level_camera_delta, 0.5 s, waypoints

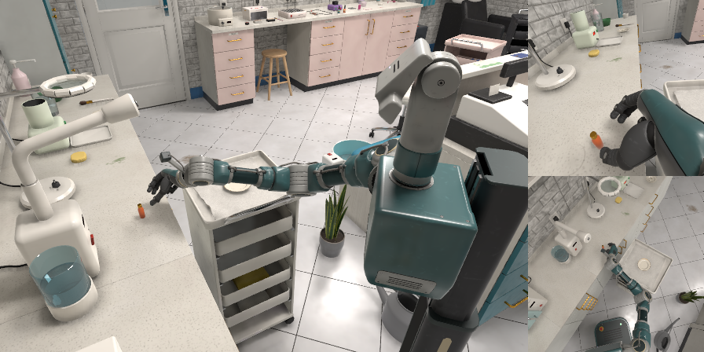R -359 675 879, -68 70 -22, -30 1 95, 47, tips 16 15 125, 23 77 125, 6 77 125, -10 40 66, -21 39 60. Camera 1610, -1 57 82, 100 1 0

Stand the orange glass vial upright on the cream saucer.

R464535490500500500491t500506500i500495500m500497500r500500500l499500500
